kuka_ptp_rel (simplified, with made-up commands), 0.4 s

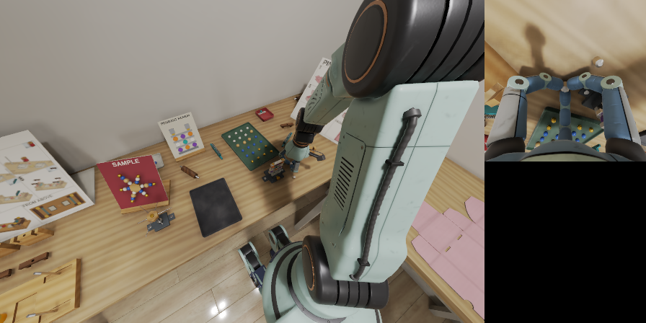R joints 32 13 127 11 31 -131, 292 -197 13, -1 -1 -100, -1 100 -1, 9, tips 0 -12 132, 11 6 132, -11 7 132. Torso joints 166. Base. Head -28 55. Camera 44 176 605, 51 -27 -82, -47 -88 0

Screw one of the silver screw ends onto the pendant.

PTP_REL {A1 0.58, A2 -4.74, A3 -1.29, A4 -1.35, A5 5.99, A6 1.12}
GRIP(0.0)
